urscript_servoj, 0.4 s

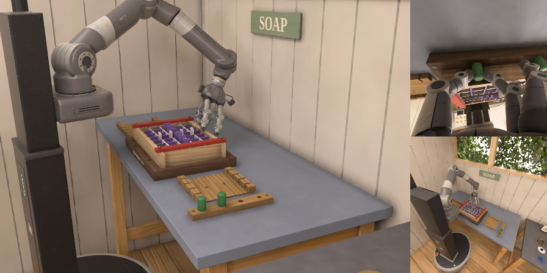R joints -23 57 -42 93 1 86 50, 512 -86 74, -49 -7 -87, -16 -97 18, 17, tips 0 -22 175, 30 95 176, 0 19 177, -30 94 177. Torso joints 799. Base. Camera -375 -1496 575, 51 80 -31, 84 -54 -2
servoj([-0.4036, 1.0024, -0.7390, 1.6195, 0.0101, 1.4974, 0.8669])
rq_move(226)
set_thumb([0.000, -0.022, 0.175])
set_index([0.030, 0.095, 0.176])
set_middle([0.000, 0.019, 0.177])
set_ring([-0.030, 0.094, 0.177])
set_torso([0.799])
set_base([0.000, 0.000, 0.0000])

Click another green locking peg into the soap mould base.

servoj([-0.3975, 1.0230, -0.7298, 1.6158, 0.0271, 1.4782, 0.8726])
rq_move(252)
set_thumb([0.000, -0.002, 0.166])
set_index([0.030, 0.094, 0.176])
set_middle([0.000, -0.013, 0.162])
